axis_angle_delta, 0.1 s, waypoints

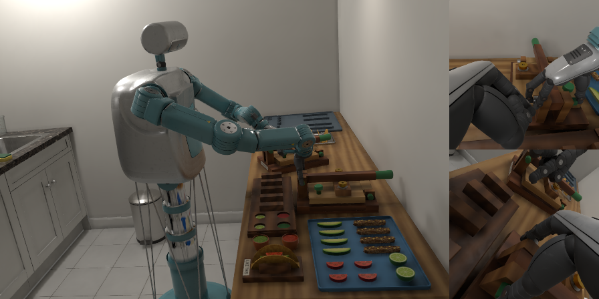R 546 -80 110, 0 0 -100, -1 100 0, 95, tips 15 -12 123, 22 93 128, 4 103 126. L 479 -3 181, 12 -66 -74, -96 -25 7, 0, tips 21 -44 80, 17 -46 124, 6 -44 75. Base. Camera 532 -1556 734, -17 93 -31, 98 15 -11

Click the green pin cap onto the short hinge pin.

right position: 0.1 -0.2 -0.4; rotation: 0.77 0.45 0.45 0.6; gripper: 9.6; thumb: 0.0 -0.1 0.0; index: 0.0 0.1 0.0; middle: 0.0 0.2 0.0
left position: 0.1 -0.1 -0.1; thumb: 0.0 0.0 -0.1; index: 0.0 -0.1 0.1; middle: 0.0 0.1 0.0
base: -0.1 -0.1 0.0
